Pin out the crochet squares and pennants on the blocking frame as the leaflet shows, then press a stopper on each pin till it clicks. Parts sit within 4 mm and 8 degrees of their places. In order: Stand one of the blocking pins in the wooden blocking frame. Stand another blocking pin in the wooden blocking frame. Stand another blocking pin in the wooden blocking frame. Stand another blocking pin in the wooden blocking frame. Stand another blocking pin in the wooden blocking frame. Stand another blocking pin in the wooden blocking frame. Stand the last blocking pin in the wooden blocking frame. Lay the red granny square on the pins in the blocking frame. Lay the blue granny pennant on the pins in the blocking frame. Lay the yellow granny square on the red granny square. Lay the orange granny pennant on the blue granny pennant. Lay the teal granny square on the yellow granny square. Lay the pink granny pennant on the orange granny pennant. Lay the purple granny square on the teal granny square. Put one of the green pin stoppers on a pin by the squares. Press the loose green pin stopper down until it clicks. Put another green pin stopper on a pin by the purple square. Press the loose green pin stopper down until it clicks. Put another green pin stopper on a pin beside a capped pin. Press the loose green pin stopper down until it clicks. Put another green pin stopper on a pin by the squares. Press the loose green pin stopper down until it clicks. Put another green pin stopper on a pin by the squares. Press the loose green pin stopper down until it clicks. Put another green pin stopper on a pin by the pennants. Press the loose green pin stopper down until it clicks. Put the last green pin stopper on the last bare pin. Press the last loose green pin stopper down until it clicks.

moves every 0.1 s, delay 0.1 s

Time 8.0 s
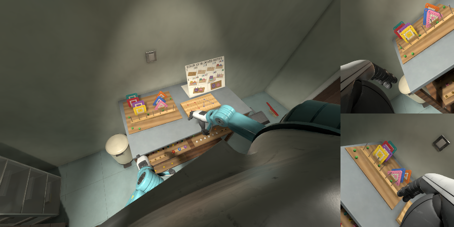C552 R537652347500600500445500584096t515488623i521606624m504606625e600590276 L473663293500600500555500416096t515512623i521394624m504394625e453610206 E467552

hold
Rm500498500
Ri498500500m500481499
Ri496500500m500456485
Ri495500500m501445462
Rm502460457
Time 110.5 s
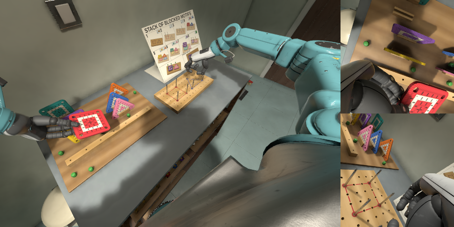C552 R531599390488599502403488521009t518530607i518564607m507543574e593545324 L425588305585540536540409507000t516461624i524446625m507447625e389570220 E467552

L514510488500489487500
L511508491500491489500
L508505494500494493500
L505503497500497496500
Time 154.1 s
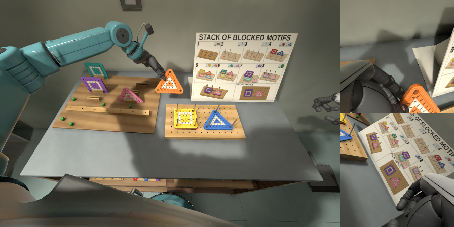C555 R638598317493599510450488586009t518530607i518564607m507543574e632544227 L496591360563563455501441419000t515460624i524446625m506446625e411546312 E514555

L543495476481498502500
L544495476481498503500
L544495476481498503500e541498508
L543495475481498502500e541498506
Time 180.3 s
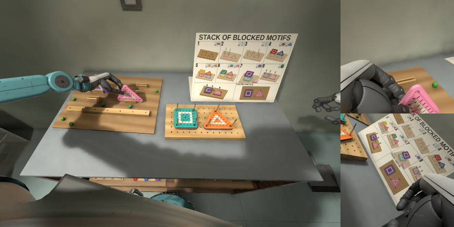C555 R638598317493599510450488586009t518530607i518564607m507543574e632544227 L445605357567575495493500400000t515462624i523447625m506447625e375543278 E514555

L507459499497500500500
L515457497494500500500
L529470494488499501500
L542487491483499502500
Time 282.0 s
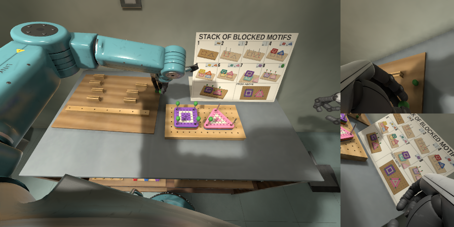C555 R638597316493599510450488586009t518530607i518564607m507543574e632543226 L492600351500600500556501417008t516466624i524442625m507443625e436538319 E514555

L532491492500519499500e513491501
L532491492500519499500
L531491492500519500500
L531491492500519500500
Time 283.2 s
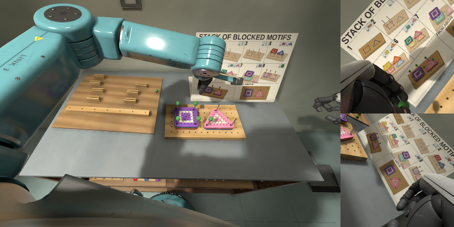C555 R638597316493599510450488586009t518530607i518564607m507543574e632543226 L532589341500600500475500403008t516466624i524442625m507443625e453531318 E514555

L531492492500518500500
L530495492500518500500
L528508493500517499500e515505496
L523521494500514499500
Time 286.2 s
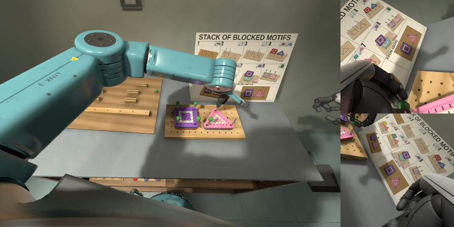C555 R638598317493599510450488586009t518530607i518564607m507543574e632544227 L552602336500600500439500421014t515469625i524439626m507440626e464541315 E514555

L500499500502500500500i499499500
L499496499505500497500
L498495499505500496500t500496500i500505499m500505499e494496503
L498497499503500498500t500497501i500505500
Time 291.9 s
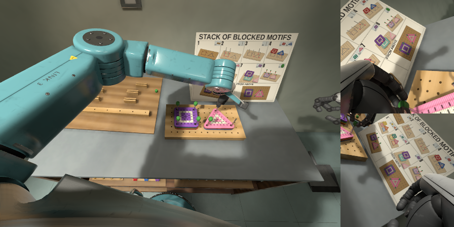C555 R638597316493599510450488586009t518530607i518564607m507543574e632543226 L552602335500600500438501421011t515466625i524441626m506440625e464540316 E514555

Lt501496498i500502499m500500499
Lt501491497i499502498m500501499
Lt501490498i499503499
Lm500503499
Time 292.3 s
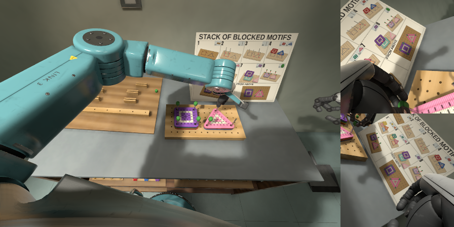C555 R638597316493599510450488586009t518530607i518564607m507543574e632543226 L552602335500600500438501421009t515464624i524441625m506440625e464540316 E514555

Li499504499
Lt500493498i499505498
hold
hold
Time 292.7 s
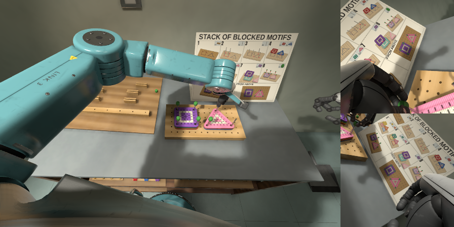C555 R638597316493599510450488586009t518530607i518564607m507543574e632543226 L552602335500600500438501421008t515464624i524442625m507440625e464540316 E514555

Lt501497499i500502499m500502499
Lt501500500i500499500m500500501
Lt500501500m500499500
Lt500501500i500498500m500498500
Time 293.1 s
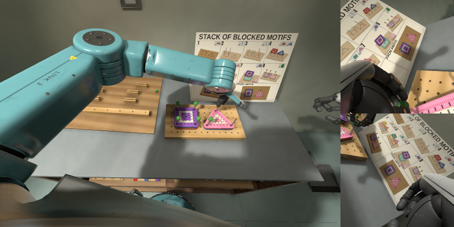C555 R638597316493599510450488586009t518530607i518564607m507543574e632543226 L552602335500600500438501421010t515465625i524441625m507440626e464540316 E514555

Lt500502499i500498500m500497499
Lt500502500i500498500m500497500
Lm500499500
Lt500502500m500501500
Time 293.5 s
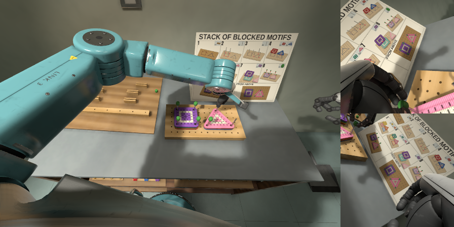C555 R638597316493599510450488586009t518530607i518564607m507543574e632543226 L552602335500600500438501421015t515467624i524439625m507437625e464540316 E514555

L500498500502500499500t500501500e499496501
L500495500504500497500e496495501
L499494501505500497500t500495500i500505500m500504500e495496501
hold
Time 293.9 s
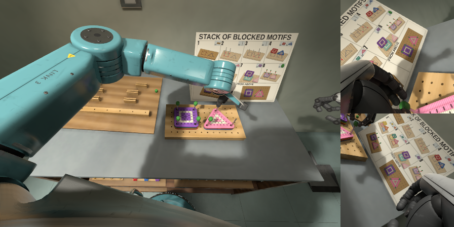C555 R638597316493599510450488586009t518530607i518564607m507543574e632544226 L552601335503600504438505422015t515468624i524438625m507438625e463539316 E514555

L500500500m500504500
Lt500496499m500501500
Lt500499500m500501500
Lt500498500i499501500
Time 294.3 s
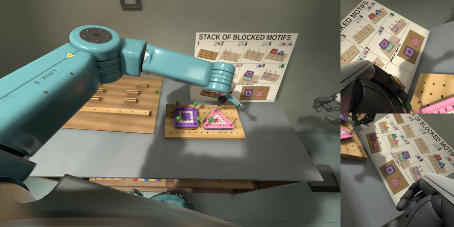C555 R638598316493599510450488586009t518530607i518564607m507543574e632544226 L552601335504600506438507422005t515463624i524443625m507442625e463539316 E514555

Lt501494498i499503499m500503499
Lt501493498i499504499m500504499
Lt500495498m500503499
L500502500t500499500i500501500
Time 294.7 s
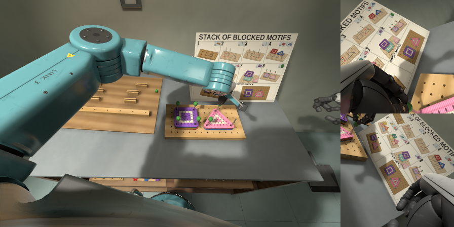C555 R638598316493599510450488586009t518530607i518564607m507543574e632544226 L552600335504600506438507422000t516459623i523446625m507444625e463539316 E514555

L499505500500500499500m499500500
L499508499t500502500m500499500
L499511499t500502500i500499500
L498513499500500500500t500503501
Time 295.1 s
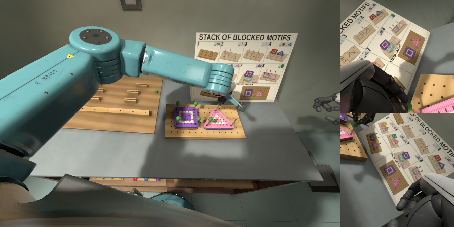C555 R638598317493599510450488586009t518530607i518564607m507543574e632544227 L552601335505600506438508422000t516458623i523446625m506444624e462539316 E514555

L497515499502500499500t500501501i500501500m500500501
L497516499503500498500t500497500i500502500m500502500
L497516498t500493498i499505499m500504499
Lt500496499i499504499
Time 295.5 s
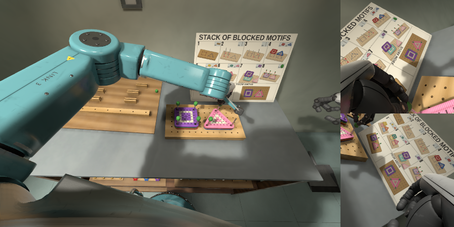C555 R639598317493599510450488586009t518530607i518564607m507543574e633544227 L552601336509599511439514422000t516456622i524444625m506443625e461541317 E514555

Lt500499500i499503499m500503499
Lt499501501m500502499
Lt499502501i499502499
Lt499503501m500501499
L498514500t499504502i500501500m500501500
L498510501499500501500t499505502
L497505501t499503501i500502499
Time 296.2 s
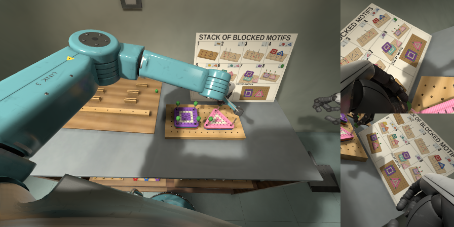C555 R638598317493599510450488586009t518530607i518564607m507543574e632544227 L552601335509599511438514422000t516456622i524444626m506442625e461541317 E514555

L498502502500500500500t499504501
L499500501t499504501i499500500
L499500500t500504501
Lt500504501i500499500
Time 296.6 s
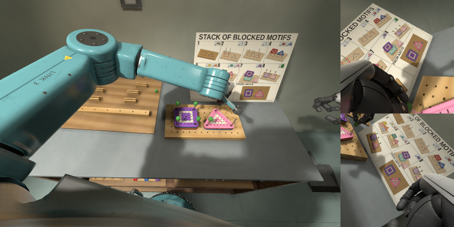C555 R638598316493599510450488586009t518530607i518564607m507543574e632544226 L551600335510599511438514422000t515458623i524445625m506443625e460541317 E514555

L500501500t500506501i500497500m500497500
Lt500509501i501493500m500494500
Lt500510501i500492500m500493500
Lt500509501
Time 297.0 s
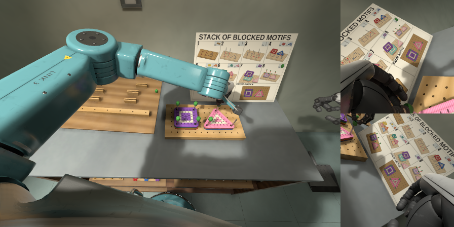C555 R638598316493599510450488586009t518530607i518564607m507543574e632544226 L551600335509599511438514422010t515464624i524440625m506439625e459541317 E514555

Lt500508500
Lt500503500
Lt499500500
Lt500499500
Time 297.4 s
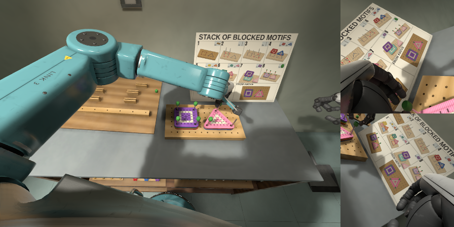C555 R638598316493599510450488586009t518530607i518564607m507543574e632544226 L551601335509599511438514422022t515472624i524436625m506436625e459541317 E514555

hold
Lt500499500
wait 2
L500491500t500502500i500498500m500497500
L499481501e498486502
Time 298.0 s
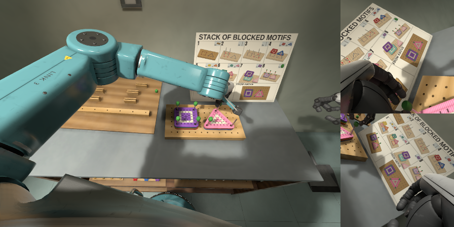C555 R638598316493599510450488586009t518530607i518564607m507543574e632544226 L551600335509599511438514422020t515471624i524436625m506436625e460541317 E514555

L493475504e491481503
L484477509499501501500e482483504
L470487517499503501500e469489505
L459500523498503502500e459495505
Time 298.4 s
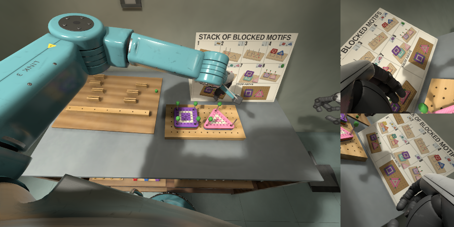C555 R638597316493599510450488586009t518530607i518564607m507543574e632543226 L547591338509599510437513423025t515473624i524434625m506433625e456534318 E514555

L453506526498503502500e456499503
L453506526498504502500e457499500
L453506526498504502500e458498497
L453506526498504502500e463498496
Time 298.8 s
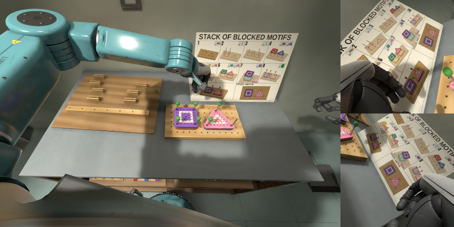C555 R638597316493599510450488586009t518530607i518564607m507543574e632544226 L527593348507600507433510426025t515473624i524434625m506433625e438533319 E514555

L453507526498504503500e464498494
L453506526498503502500e468499493
L453506526498503502500e471499492
L453506526498504502500
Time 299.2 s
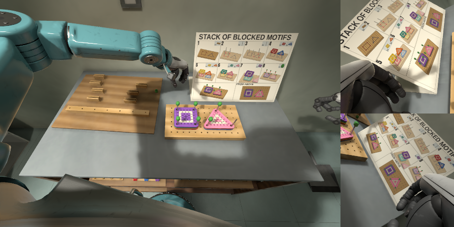C555 R638597316493599510450488586009t518530607i518564607m507543574e632544226 L507595359504600504429506430025t515473624i524434625m506433625e422532317 E514555

L454508526498504503500
L455512525498503503500
L463521520498503502500
L473530515
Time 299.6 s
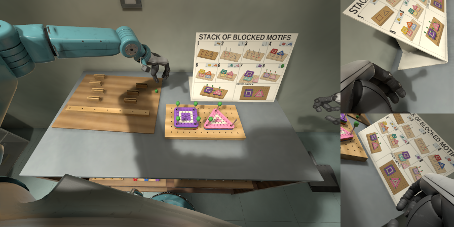C555 R638598316493599510450488586009t518530607i518564607m507543574e632544226 L488600370501600501426501433025t515473624i524434625m506433625e412534313 E514555

L485530508500501501500
L495523503e503508501
L500513500
L500504500
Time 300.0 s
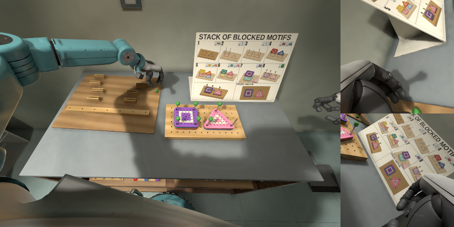C555 R638597316493599510450488586009t518530607i518564607m507543574e632543226 L482611373500600500424500435025t515473624i524434625m506433625e412540313 E514555

hold
hold
L500507501
L500514501
L500518500
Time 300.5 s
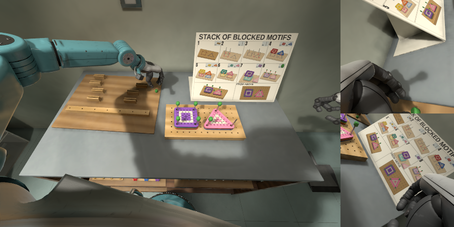C555 R638597316493599510450488586009t518530607i518564607m507543574e632543226 L482612373500600501424500434025t515473624i524434625m506433625e412540313 E514555

L500518500500501500500
L500516500
L500513500
L500508500
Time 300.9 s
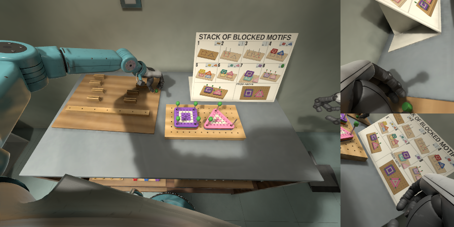C555 R638597316493599510450488586009t518530607i518564607m507543574e632543226 L482619373500600500424500435025t515473624i524434625m506433625e414544313 E514555

hold
hold
Lt500497500i500501500m500503500
Lt500495500i500504500m500505500
Lt500495500
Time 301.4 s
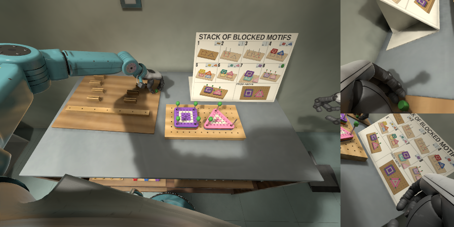C555 R638597316493599510450488586009t518530607i518564607m507543574e632543226 L482621373500600500424500435024t515472624i524434625m506433625e414546313 E514555

Lt500496500i500504500m500505500
Lt500496500i500504500m500505500
Lt500496500i500504500m500505500
Lt500496500i500504500m500505500
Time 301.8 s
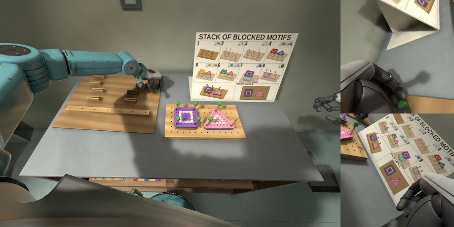C555 R638597316493599510450488586009t518530607i518564607m507543574e632543226 L482621373500600500424500435012t515467624i524439625m506440625e414546313 E514555

Lt500501500i500504500m500500499
Lt500496499i500501500m500502499
Lt501491497i499501499m500503498
Lt501491498
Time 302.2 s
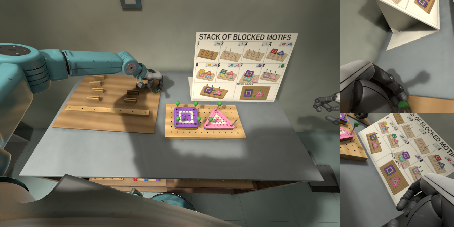C555 R638597316493599510450488586009t518530607i518564607m507543574e632543226 L482621373500600500424500435010t515467625i524442626m506442625e414546313 E514555

Lt501494498i500502499
Li500503499
Lm500504499
Lt500494499
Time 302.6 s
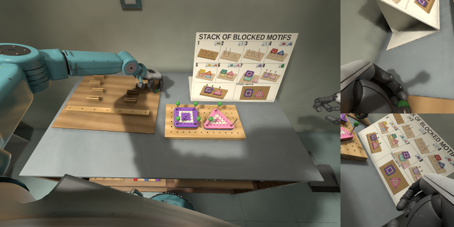C555 R638597316493599510450488586009t518530607i518564607m507543574e632543226 L482621373500600500424500435009t516465624i524441625m507442625e414546313 E514555

L500498500
L500490500
L500479500
L501465500e494480500
